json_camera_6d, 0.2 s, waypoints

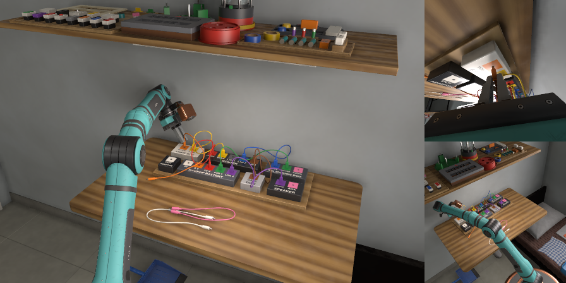R -130 -10 1640, 48 87 8, 58 -39 72, 10. Base. Camera 864, 1 -88 -48
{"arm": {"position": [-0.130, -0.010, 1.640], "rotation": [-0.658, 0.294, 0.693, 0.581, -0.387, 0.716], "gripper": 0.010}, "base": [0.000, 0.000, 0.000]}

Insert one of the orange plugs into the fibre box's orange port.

{"arm": {"position": [-0.128, 0.009, 1.647], "rotation": [-0.669, 0.274, 0.692, 0.581, -0.388, 0.715], "gripper": 0.000}, "base": [0.000, 0.000, -0.001]}
